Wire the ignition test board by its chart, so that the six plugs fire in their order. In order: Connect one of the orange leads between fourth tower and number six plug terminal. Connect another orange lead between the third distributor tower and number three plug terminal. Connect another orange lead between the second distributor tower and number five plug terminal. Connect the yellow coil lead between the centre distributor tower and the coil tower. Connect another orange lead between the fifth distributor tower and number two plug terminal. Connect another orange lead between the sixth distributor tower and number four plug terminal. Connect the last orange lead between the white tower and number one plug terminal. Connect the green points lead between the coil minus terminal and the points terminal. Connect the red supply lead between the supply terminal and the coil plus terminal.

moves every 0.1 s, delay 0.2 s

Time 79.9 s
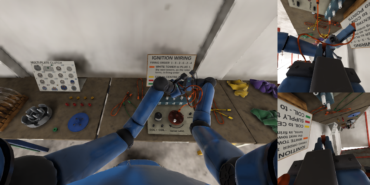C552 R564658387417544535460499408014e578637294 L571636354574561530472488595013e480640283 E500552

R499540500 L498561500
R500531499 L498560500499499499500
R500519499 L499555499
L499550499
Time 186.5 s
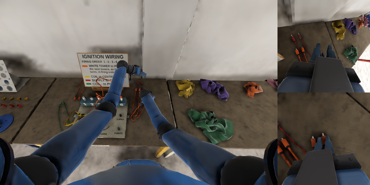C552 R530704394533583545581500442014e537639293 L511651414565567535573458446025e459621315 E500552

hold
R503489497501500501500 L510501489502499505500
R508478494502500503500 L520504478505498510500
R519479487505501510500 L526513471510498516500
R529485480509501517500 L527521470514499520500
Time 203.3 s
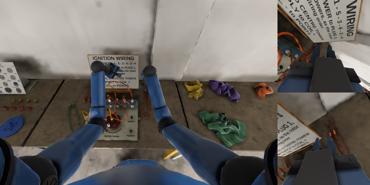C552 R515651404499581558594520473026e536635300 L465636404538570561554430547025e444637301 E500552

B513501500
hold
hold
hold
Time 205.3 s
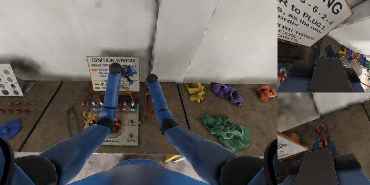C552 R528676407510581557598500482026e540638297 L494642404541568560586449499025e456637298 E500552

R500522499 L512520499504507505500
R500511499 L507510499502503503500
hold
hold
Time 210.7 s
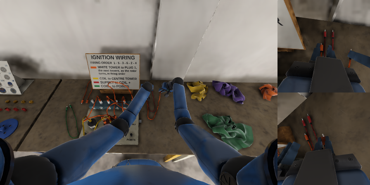C552 R549687401465586538590542488013e560636300 L519679406508574567599500489025e475633297 E500552

hold
hold
L500498500500499500500
L499490505502493500500
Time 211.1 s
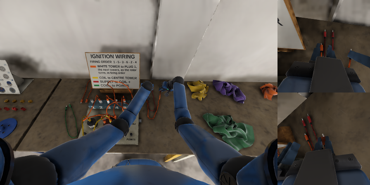C552 R549685402465586538590542488013e560636300 L519678406508574567599500489025e475633297 E500552

L498484509504488500500
L499496507503491500500
L500512503
L499512500
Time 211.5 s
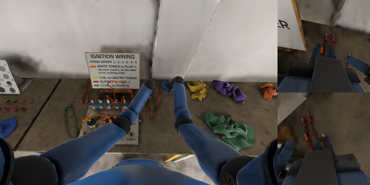C552 R549686402465586538590542488013e560636300 L518674409499572570600500501025e478630299 E500552

hold
hold
hold
hold
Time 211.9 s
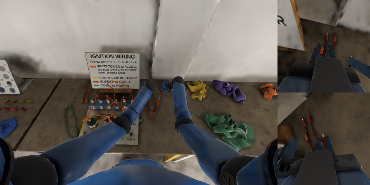C552 R549686402465586538590542488013e560636300 L518677409499572570600500502025e478630299 E500552

hold
L498511498499499500500
L495521497499498501500
L494523497499498501500
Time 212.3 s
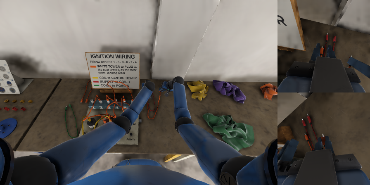C552 R549686402465586538590542488013e560636300 L518679409499572569600500502025e478630299 E500552

L496521497499498500500
L497516498
L500511499
L501508499
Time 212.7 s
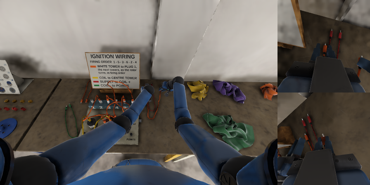C552 R549686402465586538590542488013e560636300 L516688408496573568600501505025e478629300 E500552

L503506499
L503505500
L503505500
L502506500
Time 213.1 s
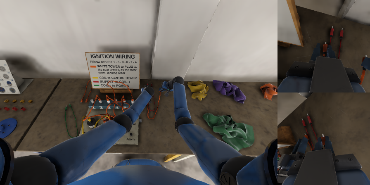C552 R549686402465586538590542488013e560636300 L517692408496573568600500505025e479628301 E500552

L501505500
L500505500
L500505499
hold
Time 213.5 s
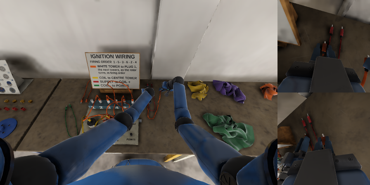C552 R549686402465586538590542488013e560636300 L517694408496573568600500505025e480626302 E500552

hold
hold
L499503499499500500475
R500500500 L499501499
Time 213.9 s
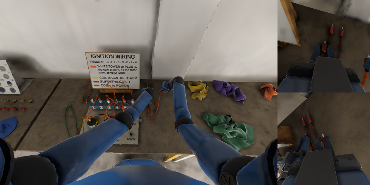C552 R549685402465586538590542488013e560636300 L518694408497572569600500505025e481626303 E500552

hold
hold
hold
hold
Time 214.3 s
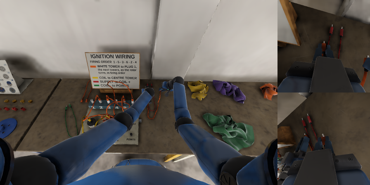C552 R549686401465586538590542488013e560636300 L517694408497573569600500505014e480626302 E500552

hold
R500488500 L499488500
R500476499 L499472500
R500467496 L500457500
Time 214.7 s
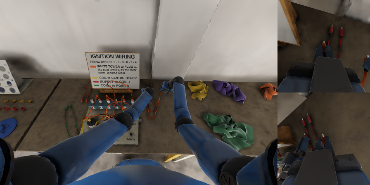C552 R549685401465586538590542488013e560636300 L517693408497573568600500505013e480626302 E500552

R499462490 L500450498500500501500
R499463478500499501500 L500445494501499502500
R500468467500499502500 L500445490502498502500
R500475460 L500446485502497502500
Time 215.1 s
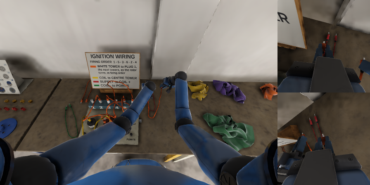C552 R549670398465586538590542488013e560637299 L517674407496573568600501505013e478630299 E500552

R500482456 L500446480502497502500
R500486455 L500448476500499501500
R499487457 L500451475499500499500
R499489462 L501457478498501499500
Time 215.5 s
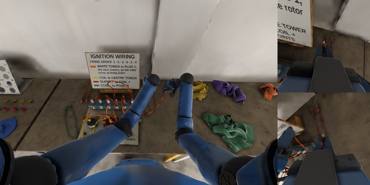C552 R549660381464585538589543488013e560644288 L517651400493571570600503508013e479632295 E500552

R500491468499500499500 L501463481498502499500
R500493475 L501471485
R500495482 L501479489499501499500
R500498491 L500488494
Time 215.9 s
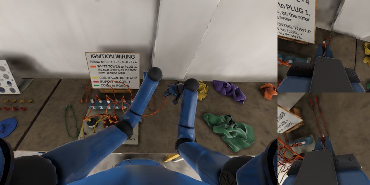C552 R549655364465586538590542488013e559649277 L518632390496573569600501505013e481632294 E500552

R500500497
hold
hold
hold
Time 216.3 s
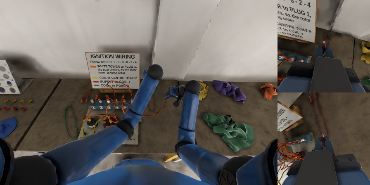C552 R549654361465586538590542488013e559650275 L517629388497573568600500505013e482632295 E500552

B492500500
B478500500
B463501500
B452501499
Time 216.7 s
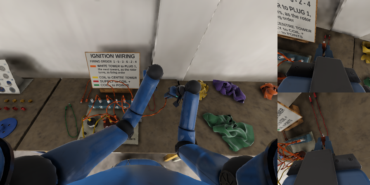C552 R549655360465586537590542488013e559650272 L518630387496574567600500505013e482631292 E500552

B445501499
B443500499
B447500499
B455500500
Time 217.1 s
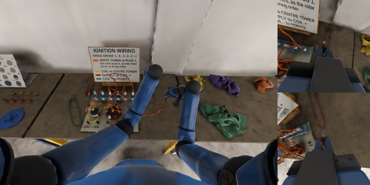C552 R549654362465586538590542488013e559650279 L518628388497573568600500505013e482632299 E500552

R500502504 B467501500
B481501500
hold
hold
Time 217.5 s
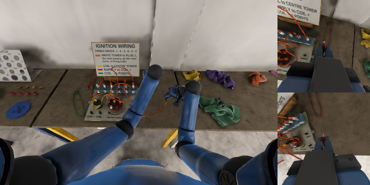C552 R549654362465585538590542488013e559650277 L518628389496573569600500505013e482632296 E500552

hold
hold
hold
hold
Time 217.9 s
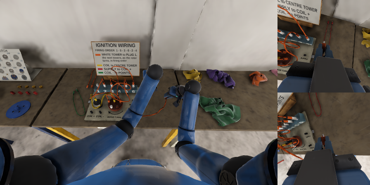C552 R549655361465586537590542488013e559650274 L518629388497573568600500505013e482632293 E500552

hold
hold
hold
hold
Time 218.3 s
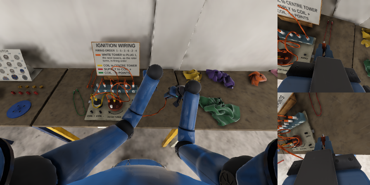C552 R549654362465586538590542488013e559650276 L518628388497573568600500505013e482632295 E500552

R492487499501502503500 L491488502499497495500
R483472498502505507500 L481476504497492490500
R476461498502508512500 L472467507494487484500
R471454499502510517500 L467464509493483479500
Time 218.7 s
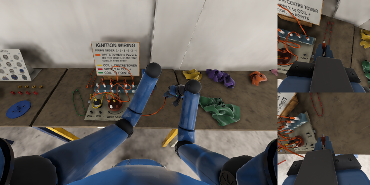C552 R546650361463584540588545486013e558650275 L515625389498574567600495508013e481631295 E500552

R468451499499511522500 L465467510492480476500
R466451498494512525500 L466474510491479475500
R463454496488511526500 L466480511493479474500
R458461494484510526500 L466486511495479473500
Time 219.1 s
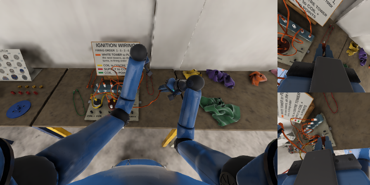C552 R532628361446570547565570470013e558647282 L499610393508581558584463540013e474622310 E500552

R453472493479509523500 L467491510494478474500
R449482492475508520500 L467495510492478475500
R448490493475509520500 L467499510491478475500
R448495494476511521500 L468500510489478476500
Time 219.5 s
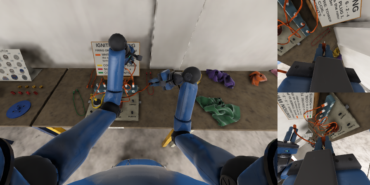C552 R514615358431562538537575445013e555644288 L486606398520581555552444564013e464620315 E500552

R449497494477512521500 L469499509487478477500
R449498493477512520500 L469499508487478477500
R448502493475512520500 L468502509487478477500
R448508494475511519500 L468505510487478477500
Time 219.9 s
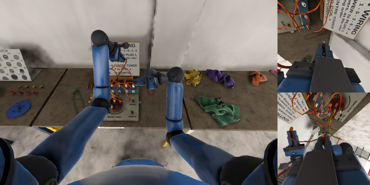C552 R492613356419551529505555417013e548644288 L472606402532581549506446584013e452617318 E500552

R457524496476510517500 L470513509488478477500
R470540497477510514500 L474523508489477477500
R485550498481508511500 L484535506489477477500
R496555499487505508500 L493544503489479478500
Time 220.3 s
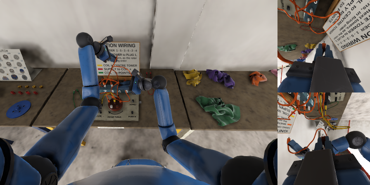C552 R470623353411538526478514403013e543648277 L458612407545576547455473585013e438618318 E500552

R501557500493503505500 L499551501492484483500
R502557500 L500555501495489489500
R501557500 L500558500498494495500
R499555501 L500557499
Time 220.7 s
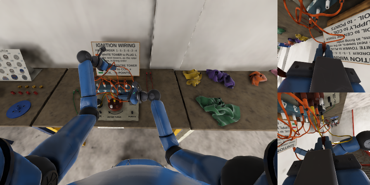C552 R468647353409533525473499404013e546652267 L455634408552569550432499573013e436629308 E500552

R491544503 L500552499500500500500
R482531504 L500545499
R478516506 L500536499
R479504506 L499527500
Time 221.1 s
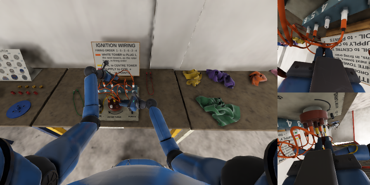C552 R465665354409533525473499404013e547653264 L455655408553569550431500572013e437634302 E500552

R487500504 L499516500
hold
hold
R500499500
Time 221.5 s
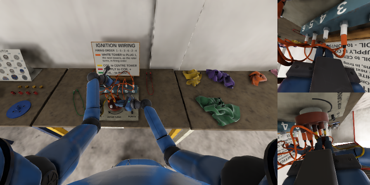C552 R458668356409534525473500404013e543652268 L455664408552569551430500572012e437636300 E500552

hold
R499502500 L499502501
R499505499500501499500 L498505501
R499505499 L498506501
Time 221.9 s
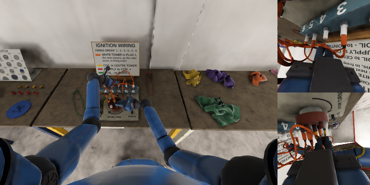C552 R458668356409534526473500404013e543652268 L455664408552569551430500572012e437636300 E500552

R500505500 L499506500
R500505501 L499505500
R500505501 L499505501
R499504501 L499505501
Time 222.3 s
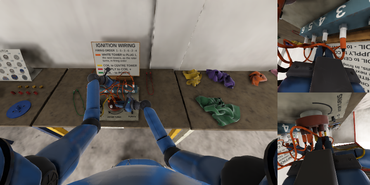C552 R458670356410534526472500404013e543652268 L455666408552569551430500572013e437637300 E500552

R499504501 L499506501500500500500
R499504501 L499507501
R500504501 L500507501
hold
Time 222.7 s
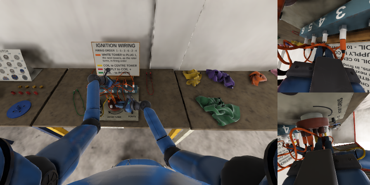C552 R458672356410534527472500404013e543652268 L455667408552568551431499572012e437637300 E500552

hold
hold
R500506501 L499508501
R500509501 L499510501
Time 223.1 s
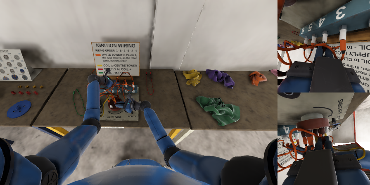C552 R458672356410534527472500404013e543652268 L455667408552568551430499572012e437637300 E500552

R500509501 L500511501
R500510501 L500513501
R500512501 L500514501
R499513501 L500515501
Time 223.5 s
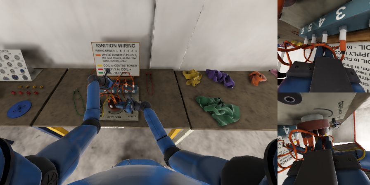C552 R458673357409532527472501404013e543652269 L455668409553567552430499572012e437637300 E500552

L500514501
hold
hold
R500503501 L500505501
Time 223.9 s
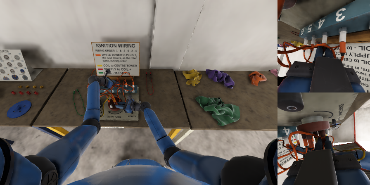C552 R458674357409532527472501404013e543652269 L455669409553567552430499572012e437637300 E500552

R500499501 L500500501
R500498501 L500498501
hold
hold
R500499500501500500512 L500500501500500499513
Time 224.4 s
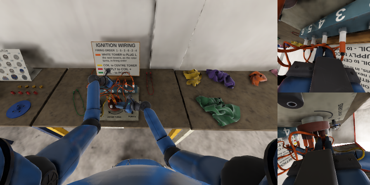C552 R458674356410535526472500404013e544652267 L455669407552569551431500572012e437637299 E500552

R500500500
L500501501
hold
hold
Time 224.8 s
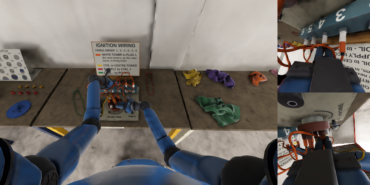C552 R458674356410535526472500404013e543652268 L455669408552569550430500572013e437637300 E500552

hold
R499501501
hold
hold
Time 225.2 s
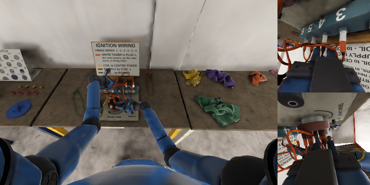C552 R458674356410534526472500404025e543652268 L455669408552569551430500572025e437637300 E500552

hold
R514493496 L492491493
R530485492 L485479486
R538474489 L480469481
R538464488 L478461479
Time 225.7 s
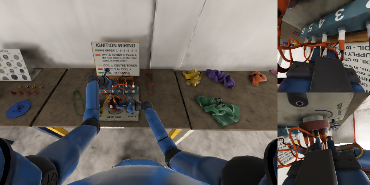C552 R465671354410535526472500404025e546653264 L452665404552569551430500572025e436638297 E500552

R527452491 L482453482
R514443495 L487449487
R505439499 L492447494
R501439500501499500500 L497447498501502501500
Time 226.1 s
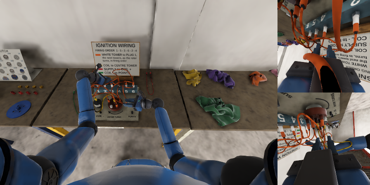C552 R477651351410535527472501404025e549654261 L445645398552568551430500572025e432638297 E500552

R500441501509496496500 L500452499505509507500
R501444500517493492500 L500459499510516513500
R501450500524491489500 L500467499513520516500
R501457501529488486500 L501473499514522517500
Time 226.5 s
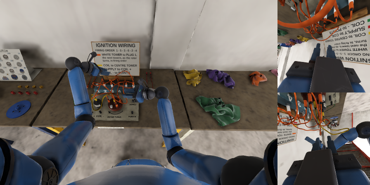C552 R477628350411536526476511404025e547652269 L444627397552569550437491577025e430633303 E500552

R503464505530487485500 L502477500514523517500
R506469510530487485500 L503479502514523517500
R510475515529486484500 L505481503514522517500
R513480519529486484500 L507483504515522517500
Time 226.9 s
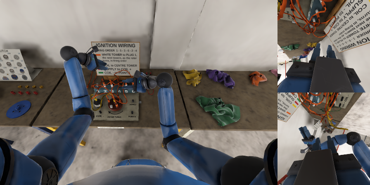C552 R479610352414543528499553415025e543646283 L444615397550572548472461588025e430626310 E500552

R515488522528486484500 L510486504515523517500
R516494524528485483500 L512487505514523517500
R517497525528484482500 L512490506514522517500
R516499524527484482500 L513492506514523516500
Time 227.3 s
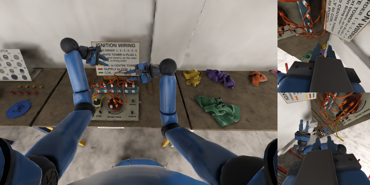C552 R485603362421552531536581454025e542637298 L449607399547574548520438576025e432620315 E500552

R516500524526483482500 L514495506514523517500
R516500524526483481500 L514496506514523517500
R516499523525483481500 L515497506513523517500
R516499523524482480500 L515498506512524517500
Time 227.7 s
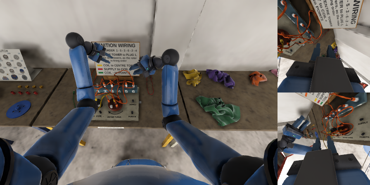C552 R493603373428560534564576501025e543631305 L455605402545576548559435548025e436617318 E500552

R517500523524481480500 L515499507512524517500
R517500524523481480500 L514499507512524517500
R517499524522480479500 L514499507513524517500
R516499524522480478500 L515499507513524517500
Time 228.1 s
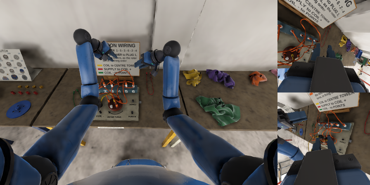C552 R499603382436567537576551539025e544626310 L460605405542578546583446515025e440615320 E500552

R517500524521479478500 L515499507512524517500
R518499524519479477500 L515498506512524517500
R518498525518479477500 L515499507512524517500
R518499525517478477500 L516499508512524517500
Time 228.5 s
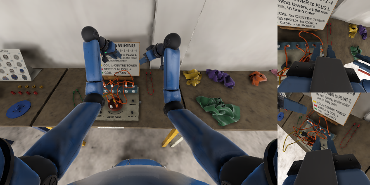C552 R508603394449575541565503576025e544618317 L468604408538580546592474469025e446612323 E500552

R519499526516477476500 L516499508512524517500
R519499527515477476500 L517499507512524517500
R520499528514477476500 L518499508511524517500
R521498530513477476500 L519499509511524517500
